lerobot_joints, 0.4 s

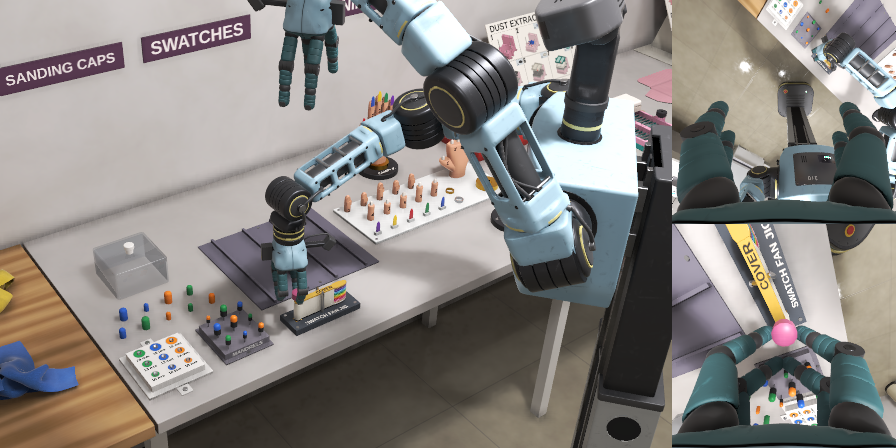R joints 78 9 -101 59 -94 72 114, 541 -41 77, 0 0 -100, -47 88 0, 19, tips 19 -17 131, 19 18 131, -19 5 127, -19 -8 127. L joints 155 6 -139 47 -23 115 -64, 454 142 624, 0 0 -100, 0 -100 0, 112, tips 19 66 131, 19 -66 131, -19 -66 131, -19 66 131. Torso joints 771. Base. Camera 129 1310 1168, 19 -81 -55, -97 -25 3
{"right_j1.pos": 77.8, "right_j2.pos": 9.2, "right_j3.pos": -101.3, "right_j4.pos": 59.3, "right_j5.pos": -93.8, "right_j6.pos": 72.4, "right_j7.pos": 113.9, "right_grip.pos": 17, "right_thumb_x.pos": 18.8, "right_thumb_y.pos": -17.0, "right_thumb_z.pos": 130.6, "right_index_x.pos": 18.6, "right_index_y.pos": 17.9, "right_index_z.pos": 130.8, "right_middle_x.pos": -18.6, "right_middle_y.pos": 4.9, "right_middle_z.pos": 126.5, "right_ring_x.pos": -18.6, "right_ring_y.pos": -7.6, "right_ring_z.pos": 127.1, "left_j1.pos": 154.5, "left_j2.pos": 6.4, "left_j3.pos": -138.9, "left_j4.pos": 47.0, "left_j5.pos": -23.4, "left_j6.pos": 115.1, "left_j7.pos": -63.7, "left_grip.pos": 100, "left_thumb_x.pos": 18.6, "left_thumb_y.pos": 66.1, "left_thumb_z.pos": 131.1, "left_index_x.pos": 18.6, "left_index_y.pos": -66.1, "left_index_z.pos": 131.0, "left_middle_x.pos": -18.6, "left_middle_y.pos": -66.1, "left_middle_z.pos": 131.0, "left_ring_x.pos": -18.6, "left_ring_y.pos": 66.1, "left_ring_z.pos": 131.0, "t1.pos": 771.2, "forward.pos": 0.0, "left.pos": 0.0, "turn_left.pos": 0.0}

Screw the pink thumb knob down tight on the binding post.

{"right_j1.pos": 77.5, "right_j2.pos": 11.9, "right_j3.pos": -100.4, "right_j4.pos": 61.3, "right_j5.pos": -94.8, "right_j6.pos": 72.6, "right_j7.pos": 162.1, "right_grip.pos": 3, "right_thumb_x.pos": 18.8, "right_thumb_y.pos": -6.7, "right_thumb_z.pos": 126.7, "right_index_x.pos": 18.6, "right_index_y.pos": 1.0, "right_index_z.pos": 123.9, "right_middle_x.pos": -18.6, "right_middle_y.pos": 1.1, "right_middle_z.pos": 124.5, "right_ring_x.pos": -18.6, "right_ring_y.pos": -3.6, "right_ring_z.pos": 125.1, "left_j1.pos": 154.5, "left_j2.pos": 6.5, "left_j3.pos": -138.9, "left_j4.pos": 47.0, "left_j5.pos": -23.4, "left_j6.pos": 115.0, "left_j7.pos": -63.7, "left_grip.pos": 100, "left_thumb_x.pos": 18.6, "left_thumb_y.pos": 66.1, "left_thumb_z.pos": 131.1, "left_index_x.pos": 18.6, "left_index_y.pos": -66.1, "left_index_z.pos": 131.0, "left_middle_x.pos": -18.6, "left_middle_y.pos": -66.1, "left_middle_z.pos": 131.0, "left_ring_x.pos": -18.6, "left_ring_y.pos": 66.1, "left_ring_z.pos": 131.0, "t1.pos": 771.2, "forward.pos": 0.2, "left.pos": 0.1, "turn_left.pos": 0.0}
